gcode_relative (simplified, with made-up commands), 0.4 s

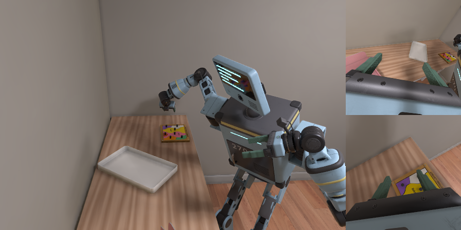R -97 -785 163, -59 -33 -74, -50 87 1, 69. L 456 161 473, 33 -87 -38, -94 -34 -5, 110. Base. Camera 1252 537 980, -66 -63 -41, -69 72 1

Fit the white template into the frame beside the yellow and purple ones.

T1 G91 G1 X1.5 Y-0.1 Z1.6
